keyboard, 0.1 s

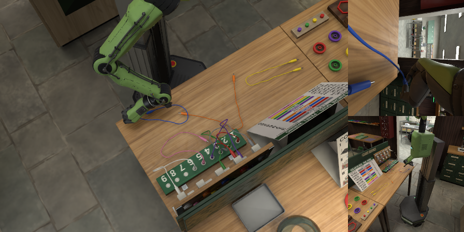R -310 1643 655, -71 62 34, -47 -4 -88, 2, tips 18 34 106, 19 56 108, 7 45 62, -10 43 56. Base. Camera 2512, -5 93 36, 100 6 0

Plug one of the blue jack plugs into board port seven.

> x2 B 0 0 -2.2
